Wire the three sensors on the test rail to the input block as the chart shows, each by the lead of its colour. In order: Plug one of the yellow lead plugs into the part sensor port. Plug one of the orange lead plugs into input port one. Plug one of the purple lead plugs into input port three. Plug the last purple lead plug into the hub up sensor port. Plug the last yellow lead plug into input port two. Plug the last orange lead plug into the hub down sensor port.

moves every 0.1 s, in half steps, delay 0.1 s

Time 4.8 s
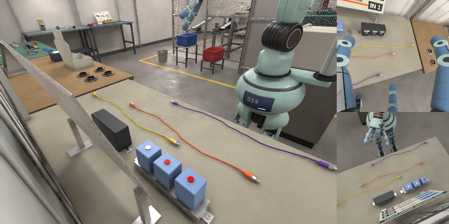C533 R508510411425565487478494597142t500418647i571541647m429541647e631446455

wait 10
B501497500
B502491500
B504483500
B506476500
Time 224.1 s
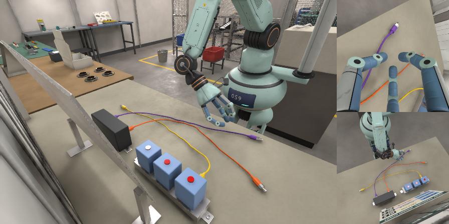C533 R556597374561563452472461412025t500480647i518510647m483510646e552480426

R551520489490478487500
R534514493494486490500
R516506496
R506502498499498498500
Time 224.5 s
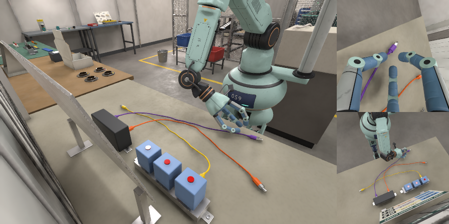C533 R564600372570556457479459412025t500480647i518510647m483510646e550486421

hold
hold
R505502496
R512506493
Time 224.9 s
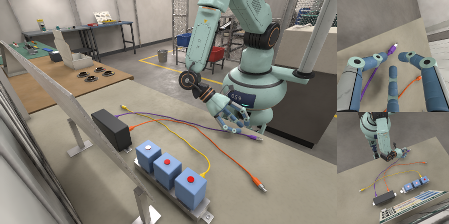C533 R565600372571556457479459411025t500480647i518510647m483510646e550486421

R522510485
R529514480
R533516479
R529518480
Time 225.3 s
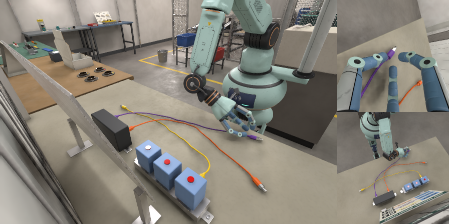C533 R571603368571556457479459411025t500480647i518510647m483510646e552488417

R520520486
R513520490
R507516495
R503512497t500503501i496497500m503498501
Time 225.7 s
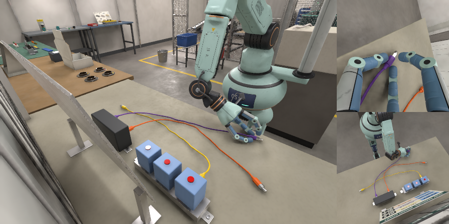C533 R574606366571556457479459411021t500484645i517510647m485511646e552490414

R501512497m502497501
Rt500501502i496497500m502496501
R500510496t500497500i497499498m500496498
R500510496t500499499i495497496m503493496
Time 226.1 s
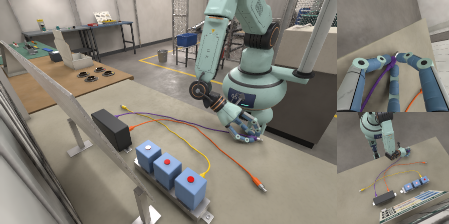C533 R574607366571556457479459411014t500488645i513508646m487512647e552490414

R500510496
Rt500501501i496498499m504492498
R499504498i498499500
R499498496
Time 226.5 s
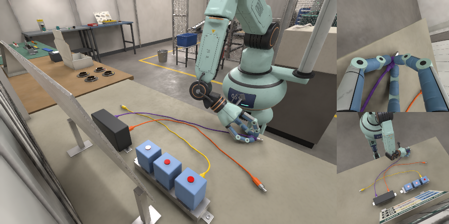C533 R574607366571556457479459411010t500488644i509505644m488511646e552490414

R500488496
R501480497
R501474502t500502499i502501501m502496498
R499472503m501497499
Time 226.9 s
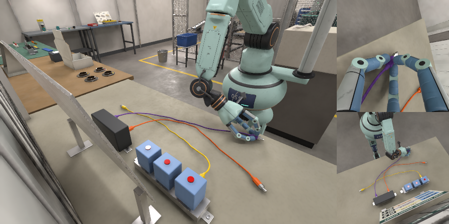C533 R574602366571556457479459411011t500485646i509505644m488509646e554487415

R498476501
R500482500m501497499
hold
hold
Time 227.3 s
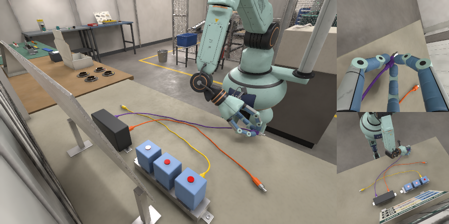C533 R574599366571556457479459411012t500485646i510506644m487509646e555484417

R500500500
hold
R499498498
R492496497500506500500
R484492493500514500500
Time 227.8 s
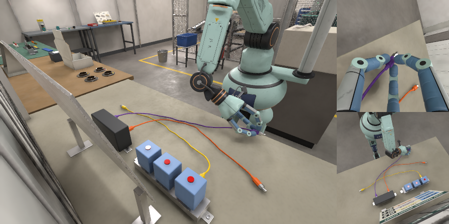C533 R573599365569556455476459412013t500485646i510506644m487509646e555484417

R473484491500526500500
R463476487498536501500
R452472482498544501500
R447474480499548498500
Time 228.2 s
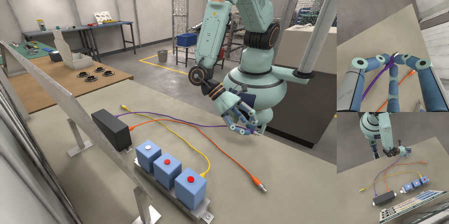C533 R564594361554556437453458422013t500485646i510506644m487509646e556479422

R446480478499550498500
R443484475500550500500
R443490475500550500500
R443496475500552500500
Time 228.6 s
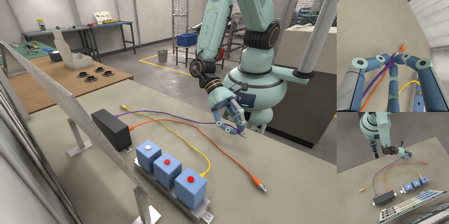C533 R552591356531556423430459442013t500485646i510506644m487509646e559475425

R445498474500552500500
R445500474500552500500t500504499i499500500m502496499
R445500474499552503500t500504498m503496498
R443500475499552503500i498499499
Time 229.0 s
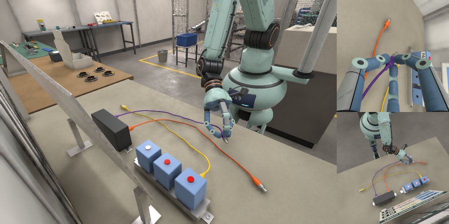C533 R538591349496555417412459477012t500486646i509506644m487510646e562474423

R445502474500550500500t500504498m504495498
R444506472500552500500
R444510470500552500500
R444514470500550500500
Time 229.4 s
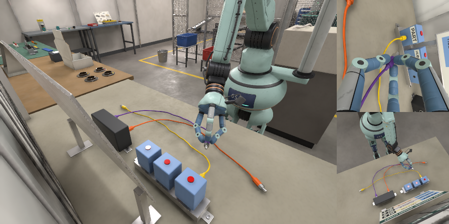C533 R526592344470556423409459506011t500486646i508505644m487509647e565476417

R447516469500548500500
R454518469501542502500
R466518473501532502500
R474516476500524500500
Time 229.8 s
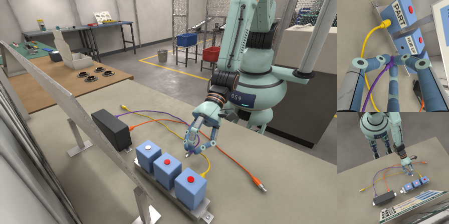C533 R515596338447556436415459535011t500486646i508505644m487509647e567481410

R482512481500516500500
R489510487501510502500t500503499i501500501m503496498
Rm502497499
hold
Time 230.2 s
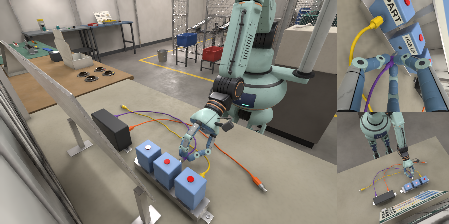C533 R512598336443556440418459540012t500486646i509505645m487510647e567484406

hold
R499500496
R495500493
R492498490
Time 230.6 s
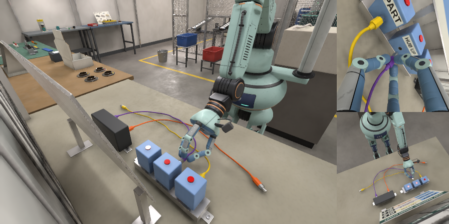C533 R512597335443556440418459540012t500486646i509505645m487510647e567484406

R489498489
R489498489502500499500
R490500491
R493500494
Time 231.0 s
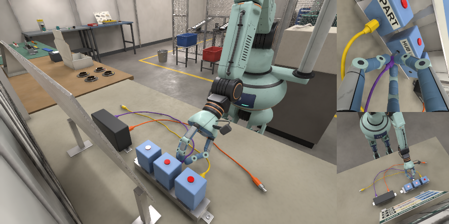C533 R509597333443556440418459539012t500486646i509505645m487510647e567485406

R497500497
hold
hold
R500500500494500507500t500504498i499499499m505496497
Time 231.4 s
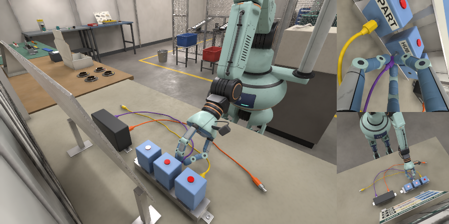C533 R509597333443556440418459539012t500486646i509505645m487510647e567485406

R500502500487500511500t500505498i498499499m506495497
R500504500484500515500i497499499
R500504500483500517500
R502502499483500517500t500505498i498499499m506494497
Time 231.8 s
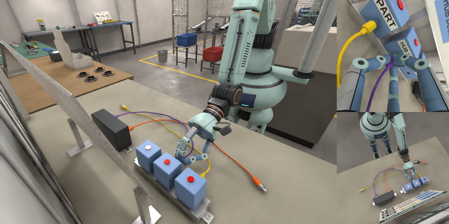C533 R509597333438544435422455544009t500487645i507504644m487510647e565490403

R502502499484500515500t500506497i497498498m508493495
R500502500t500507497i496498498m510493495
R497502499497500503500t500506497i499499499m508493496
Rt500505498i501501501m505494497
